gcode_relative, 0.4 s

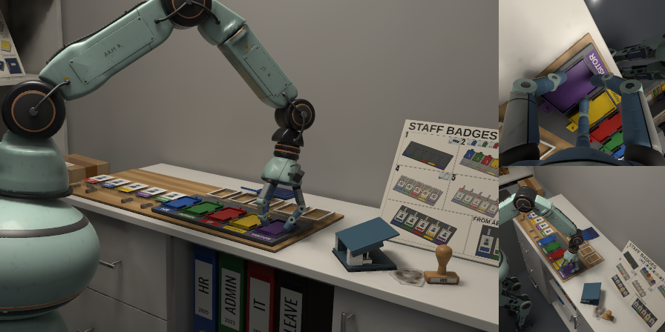R 353 -329 44, -30 0 -95, -41 90 13, 46, tips 0 -34 146, 21 12 144, -28 21 146. Base. Camera -708 -1054 477, 78 58 -23, 60 -80 2

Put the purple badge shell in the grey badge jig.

G91 G1 X0.4 Y0.4 Z-0.1 A-0.2 B0.1 C0.0 S47.1
M100 (thumb) 0.0 -6.4 1.1
M100 (index) 8.3 4.8 1.6
M100 (middle) -6.7 4.6 1.9
